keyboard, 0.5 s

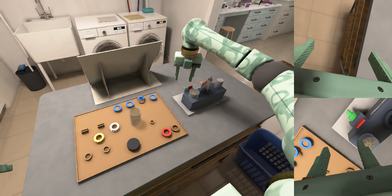R 177 371 522, 1 100 0, 98 -1 -18, 55. L -493 446 117, -18 91 38, 91 0 42, 110. Base. Head -25 44. Camera 526, 0 70 72, 100 0 0

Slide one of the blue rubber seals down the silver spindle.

R> a100 f39 w4 k1 q44
